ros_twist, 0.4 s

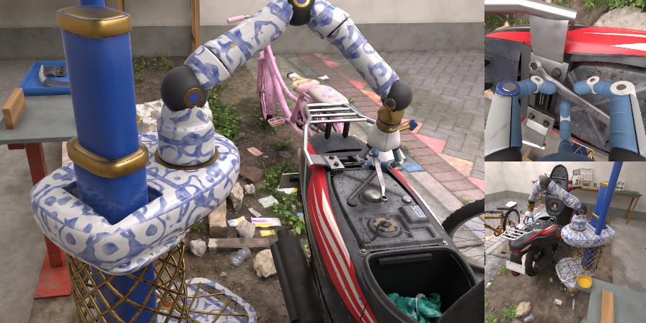R 492 -315 51, 29 20 -94, -78 -51 -35, 30, tips 0 -23 132, 20 12 132, -20 12 133. Base. Camera -672 -775 705, 68 55 -49, 64 -76 3

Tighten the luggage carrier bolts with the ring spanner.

twist: {linear: {x: -0.002, y: 0.000, z: -0.001}, angular: {x: 0.00, y: -0.01, z: 0.00}}
gripper: {position: 0.020}
thumb: {thumb_x: 0.000, thumb_y: 0.013, thumb_z: -0.002}
index: {index_x: -0.010, index_y: -0.006, index_z: 0.000}
middle: {middle_x: 0.014, middle_y: -0.010, middle_z: 0.000}
cmd_vel: {linear: {x: 0.000, y: 0.000}, angular: {z: 0.000}}
